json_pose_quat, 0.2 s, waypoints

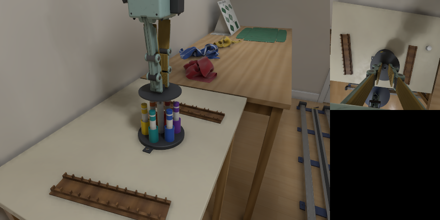R 759 -46 181, 0 0 -100, 0 -100 0, 25. Camera 497 432 407, 40 -77 -50, -89 -45 -2
{"arm": {"position": [0.759, -0.046, 0.181], "rotation": [0.002, 1.000, 0.001, -0.001], "gripper": 0.025}}

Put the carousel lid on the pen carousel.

{"arm": {"position": [0.760, -0.045, 0.167], "rotation": [-0.001, 1.000, 0.001, -0.001], "gripper": 0.015}}
